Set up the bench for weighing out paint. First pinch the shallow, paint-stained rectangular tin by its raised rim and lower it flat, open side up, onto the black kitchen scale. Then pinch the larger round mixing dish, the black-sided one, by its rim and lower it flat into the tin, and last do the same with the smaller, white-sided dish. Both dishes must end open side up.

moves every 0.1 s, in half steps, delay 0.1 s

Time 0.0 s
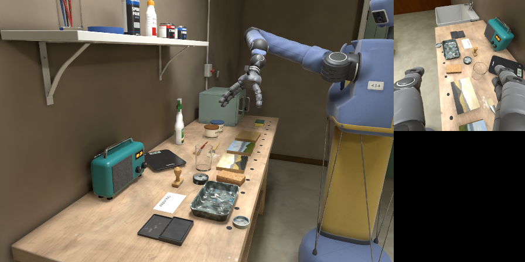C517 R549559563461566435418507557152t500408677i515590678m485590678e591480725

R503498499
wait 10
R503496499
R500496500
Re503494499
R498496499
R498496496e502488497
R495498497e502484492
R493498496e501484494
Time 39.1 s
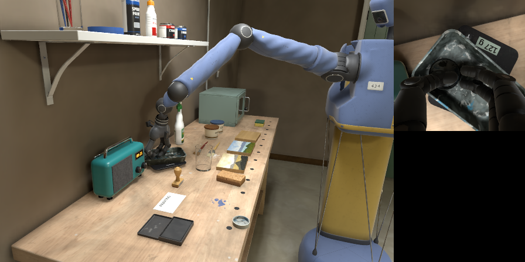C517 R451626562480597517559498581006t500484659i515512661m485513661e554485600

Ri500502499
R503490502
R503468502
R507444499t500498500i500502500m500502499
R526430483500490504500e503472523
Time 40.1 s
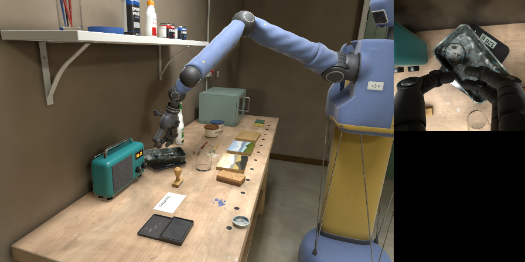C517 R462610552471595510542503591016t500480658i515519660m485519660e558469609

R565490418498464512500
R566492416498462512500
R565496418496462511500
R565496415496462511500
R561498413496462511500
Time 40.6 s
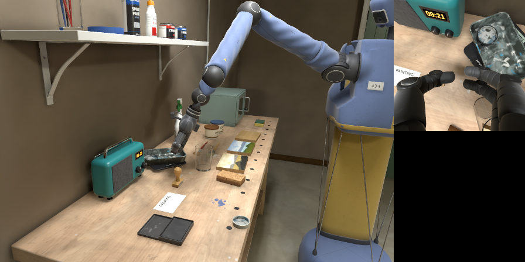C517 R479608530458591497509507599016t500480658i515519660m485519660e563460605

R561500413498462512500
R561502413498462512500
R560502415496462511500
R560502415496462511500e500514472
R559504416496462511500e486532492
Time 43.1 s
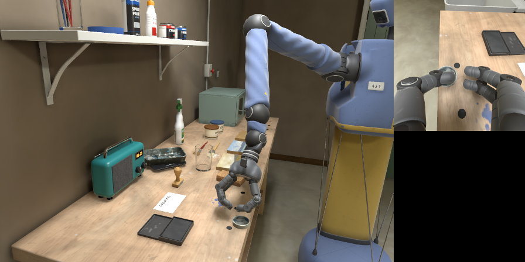C517 R532627449466572440411496546016t500480659i515519660m485519660e566478572

hold
hold
hold
hold
R505500499500498500500
R506504497
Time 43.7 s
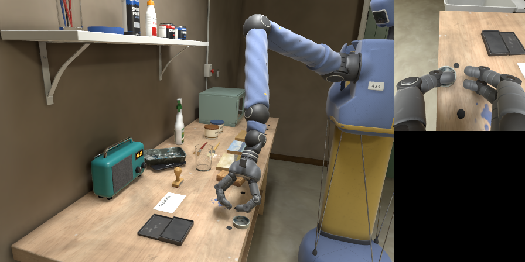C517 R532627449466572440411496546016t500480659i515519660m485519660e566478572

R506506497
R506506497
R505506499
R505508499
R504508500
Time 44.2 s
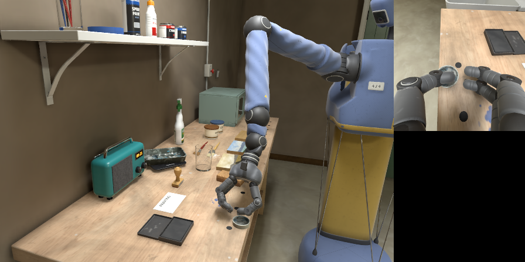C517 R533629448466572439411496546016t500480659i515519660m485519660e566479570

R504508500
R504506500
R503506502
R502506501
R502508501
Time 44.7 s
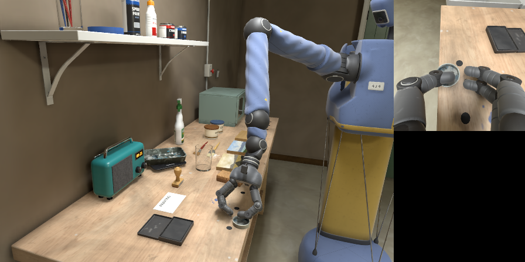C517 R533632447466572439411496545016t500480659i515519660m485519660e566481569

R502508501
R502506501
R502496501
hold
R502496501
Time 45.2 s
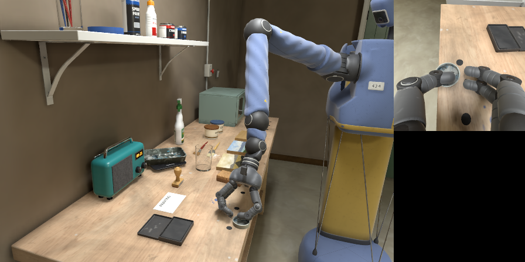C517 R533633447467572439411497546016t500480658i515519660m485519660e566482568

hold
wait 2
Rt500506500i500495500m500495500
R503496502499498502500
Ri500495500
Rt500504500i500495500m500495500
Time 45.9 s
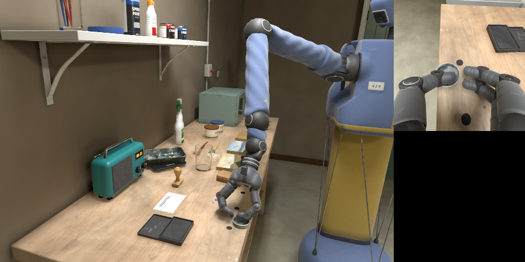C517 R533633447466572439411497545009t500484658i515516660m485516660e566482568

R502496501i500495500m500495500
Rt500503500i500495500
Rt500504500i500495500m500495500
Rt500504500
Rt500501499i500498499m500499500
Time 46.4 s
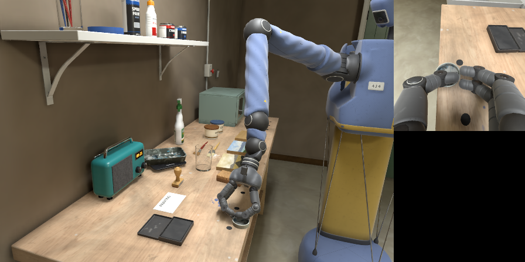C517 R533633447466572439411496545000t500489659i515509660m485510660e566482569

Rt500506495i500494496m500494496
Rt500511492i500490494m500490494
Rt500513491i500490494m500488493
Rt500511494i500494497m500489494
Rt500507496i500498499m500491496
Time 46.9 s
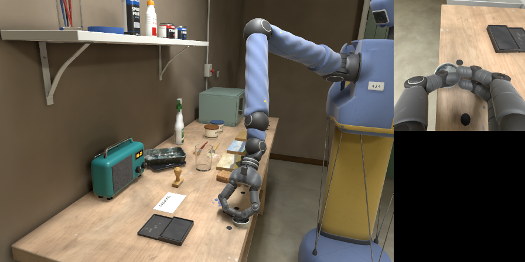C517 R533633447466572439411496545000t500491658i515502657m485509660e566482569

R502494501
R502480501505500503500
R501464503510502506500e504488500
R494450519515510506500t500508495i500496498m500490494e497484517
R481448545515520506500t500507496i500497499m500491495e498478520
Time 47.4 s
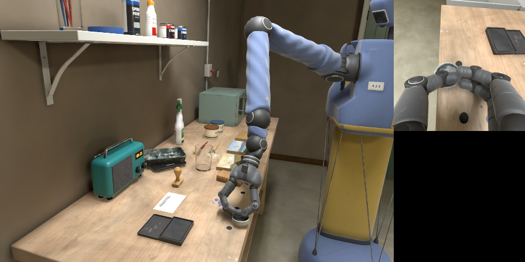C517 R533630447465573441411493545000t500491658i515503658m485509661e567480569

R468450569510528503500t500509495i500496498m500490494e498474524
R459456585503536502500t500511493i500494497m500488493e495476534
R453462595502540501500t500512492i500493496m500487492e489484540
R452466597502540501500t500514491i500492495m500485491
R451468599502542501500t500515490i500491494m500484490
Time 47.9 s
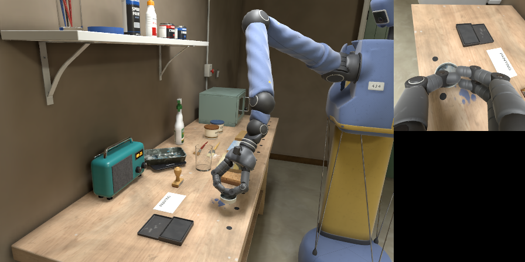C517 R523619465450575457425488565000t500491658i515502658m485509661e565472579

R451470599502542501500t500516489m500483489
R453470600502542501500t500516489i500490494m500482489
R451470599502542501500
R450470600502542501500e490502529
R448472599502540501500
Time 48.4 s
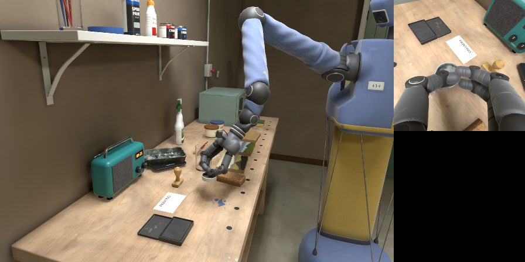C517 R509612491439576477453488587000t500491659i515501658m485509661e563468590

R448474599502540501500
R448474599502542501500
R448474599502542501500e501496505
R448476599502542501500
R448476599502542501500
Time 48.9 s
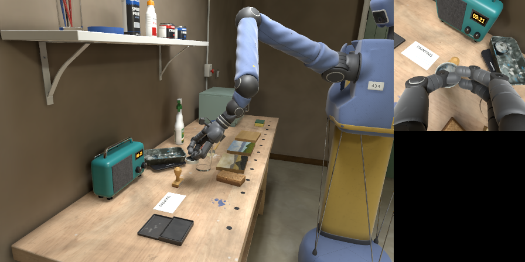C517 R494606517435576500486488598000t500492659i515501658m485509661e561467599

R447480601502542501500
R447484601502540501500
R448488604502540501500
R446492603502542501500
R447498601502542501500m500481488
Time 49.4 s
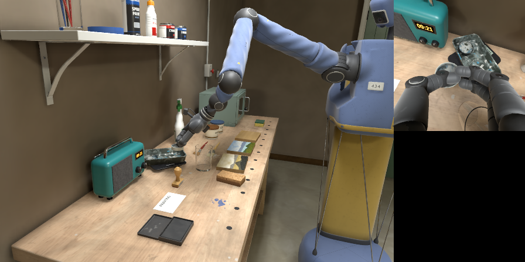C517 R480602543439576523521488597000t500492659i515501658m485509661e559468605

R447512601502540501500e480548498
R450524596502538501500e481554494
R458542582502534501500t500515490i500492494m500482488e482560483
R469554563502526501500i500491494
R484552537501514503500t500513492i500494496m500484490
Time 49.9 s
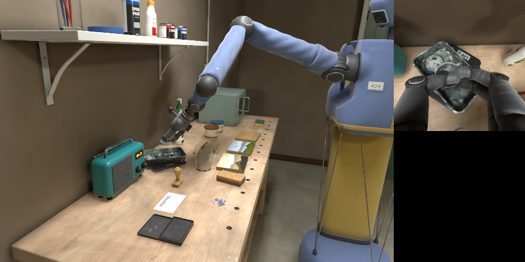C517 R466608568451576543553487584000t500491659i515501658m485509661e555477607

R496542516t500509495i500496498m500487492
R501520505t500511494i500495497m500486491
R502504504t500508496i500497498m500488493
Rt500508495
hold
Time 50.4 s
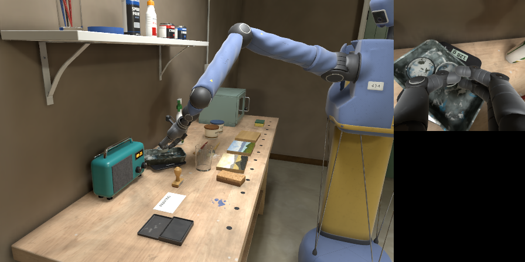C517 R463617573453575546558487580000t500491659i515501659m485509661e553484604

hold
hold
R504496500
R505494499
hold
hold
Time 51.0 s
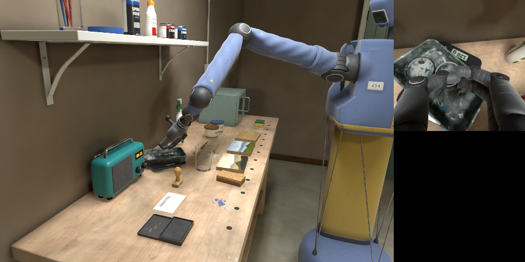C517 R463618573453575546558487580000t500491659i515502659m485509661e553484604

hold
R503498502
R503504502
R504506500499500497500
R504506500
R504506500
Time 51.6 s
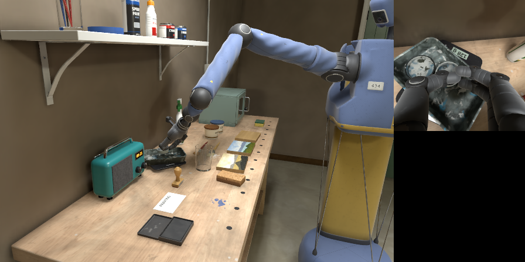C517 R464619572454576546558487580000t500491659i515502659m485509661e553485604

R503508502
R503508502
R503508502
R503506502
R502506501
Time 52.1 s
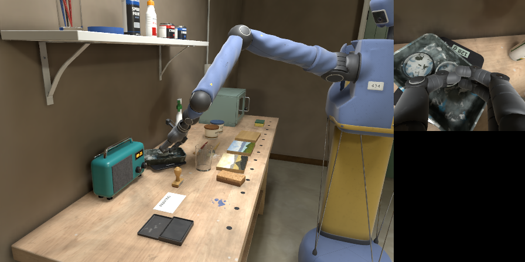C517 R464622572454576546558487580000t500491659i515502659m485509661e553486603

R502506501
R503506502
R503506502
R503508502
R503508502
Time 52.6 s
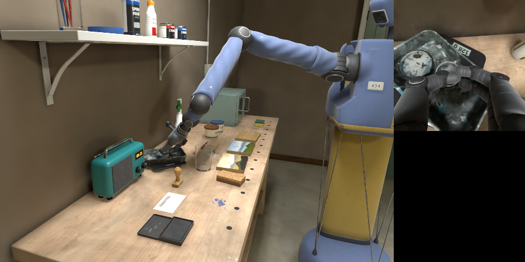C517 R464625572454576546558487580000t500491659i515502659m485509661e553488601

R503506502m500488492
R503506499
R503506499
R503508502
R502496504t500509494i500495497m500486490
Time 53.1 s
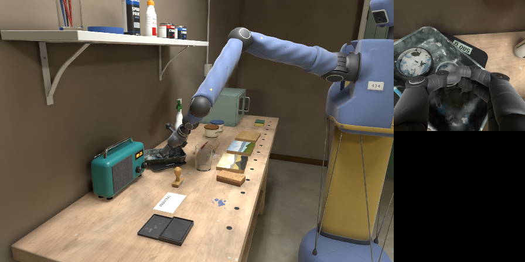C517 R464627572454576545558487580000t500491659i515502659m485509661e553489600

hold
hold
hold
hold
R504496500
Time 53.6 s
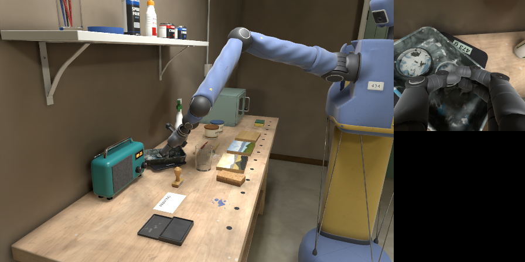C517 R464627572454576545558487581000t500491659i515502659m485509661e553489601

Rt500505497i500498498m500493495
R503494502t500501500i500499500m500499500
R503492502t500498500i500501500m500502500
Rt500497500i500503500m500503500
R502492501t500496500i500505500m500505500
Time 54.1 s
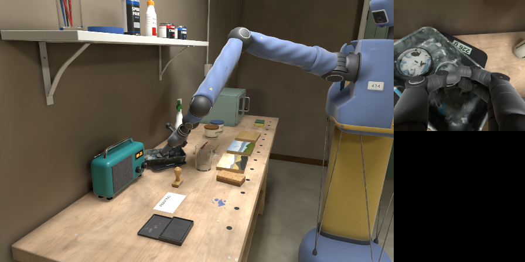C517 R464627572454576545558487581000t500490659i515503659m485509661e553489601

R502490501t500492500i500513500m500508499
Rt500493499i500512501m500506499
Rm500503499
hold
hold
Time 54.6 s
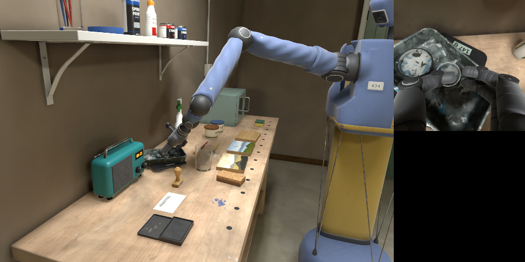C517 R464626572454576546558487581012t500482658i515515660m485517660e553488601

hold
hold
R503494502
R504494505
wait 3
R502472501
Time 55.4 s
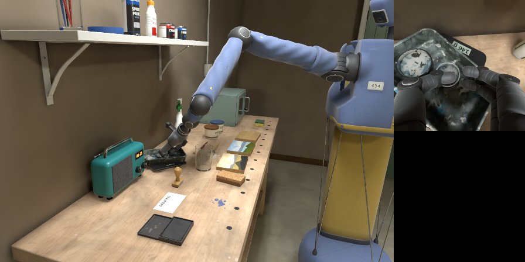C517 R464626573454576546558487581012t500482658i515516660m485517660e553488601

R504444500499500502500t500496500i500504500m500504500
R511418497499498506500t500488500i500513500m500512500
R522406494499494511500t500484502i500516500m500516500
R543408481498492515500e511452529
R562422468499490518500e519444504
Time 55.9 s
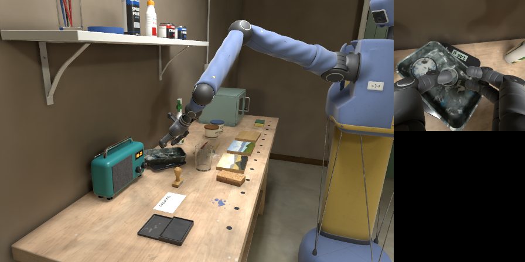C517 R465612572450575544556490582032t500472659i515526660m485526660e554479608

R569444463499490518500e528438470
R568460461500492516500t500499499
R559474469500494512500t500500499
R541482480
R523490492499500502500
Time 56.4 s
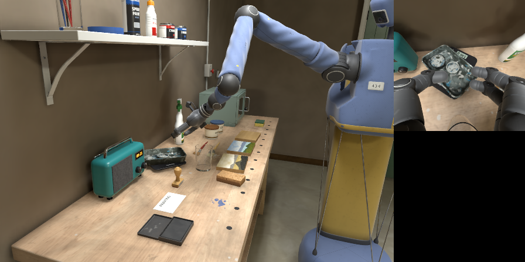C517 R481598563436567538550499587045t500465659i515533660m485533660e560464606

hold
hold
hold
hold
hold
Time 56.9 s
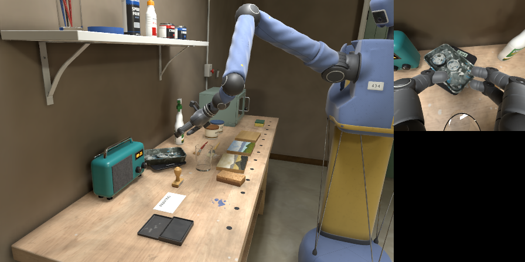C517 R483597562436567537550500587045t500465659i515533660m485533660e561463605

hold
hold
hold
hold
hold
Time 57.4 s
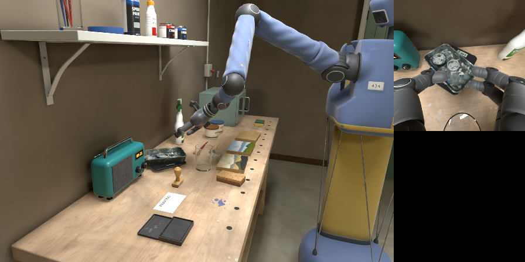C517 R483597562436567537550500587045t500465659i515533660m485533660e561463605

hold
hold
hold
hold
hold
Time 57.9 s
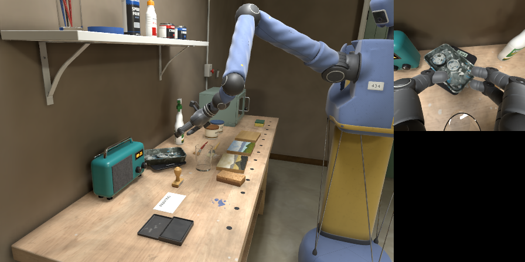C517 R483597562436567537550500587045t500465659i515533660m485533660e561463605

done
